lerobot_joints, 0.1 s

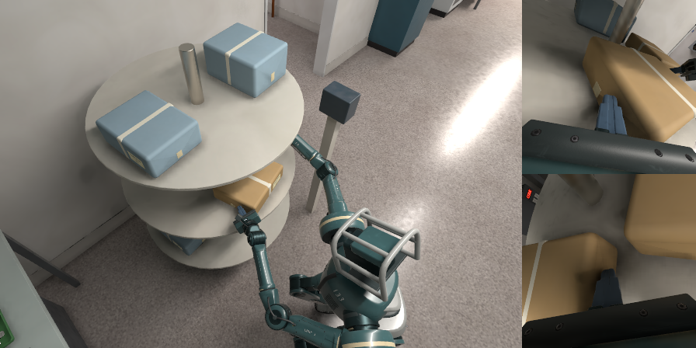R joints -17 79 49 61 -82 83 -14, 396 -696 57, 67 16 -72, -20 -90 -39, 0. L joints 75 -21 -75 62 -132 32 35, 475 -368 55, 35 -87 -33, -86 -44 24, 0. Torso joints 171. Camera 398 337 1266, -2 -60 -80, -100 2 0
{"right_j1.pos": -16.5, "right_j2.pos": 79.5, "right_j3.pos": 48.9, "right_j4.pos": 61.5, "right_j5.pos": -82.0, "right_j6.pos": 83.4, "right_j7.pos": -14.1, "right_grip.pos": 0, "left_j1.pos": 75.0, "left_j2.pos": -20.8, "left_j3.pos": -75.3, "left_j4.pos": 61.8, "left_j5.pos": -131.8, "left_j6.pos": 31.5, "left_j7.pos": 35.2, "left_grip.pos": 0, "t1.pos": 170.6}

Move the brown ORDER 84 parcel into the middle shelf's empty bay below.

{"right_j1.pos": -16.0, "right_j2.pos": 78.7, "right_j3.pos": 51.1, "right_j4.pos": 60.1, "right_j5.pos": -82.8, "right_j6.pos": 85.5, "right_j7.pos": -15.8, "right_grip.pos": 0, "left_j1.pos": 74.7, "left_j2.pos": -18.7, "left_j3.pos": -75.2, "left_j4.pos": 64.2, "left_j5.pos": -130.3, "left_j6.pos": 31.3, "left_j7.pos": 34.1, "left_grip.pos": 1, "t1.pos": 170.6}
